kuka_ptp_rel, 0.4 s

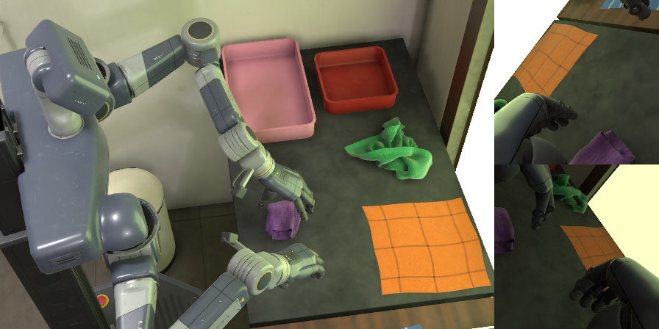R joints 97 84 -90 126 80 -52 8, 393 -279 121, 8 4 -100, 92 38 9, 44, tips 15 17 124, 21 76 126, 4 76 126, -13 77 121, -28 79 109. L joints 9 91 -97 97 60 -66 61, 441 -87 87, -4 6 -100, -82 57 7, 96, tips 15 9 124, 21 -103 125, 4 -103 126, -12 -103 122, -28 -102 104. Torso joints 470. Base. Camera 110 -959 1429, 17 60 -78, 94 -33 -5

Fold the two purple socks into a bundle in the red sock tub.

R: PTP_REL {A1 -0.09, A2 0.76, A3 1.28, A4 0.05, A5 1.33, A6 -0.59, A7 0.05}
L: PTP_REL {A1 0.57, A2 -0.03, A3 -1.59, A4 3.61, A5 -6.77, A6 -5.03, A7 16.12}
SET_torso({t1 -6.1})
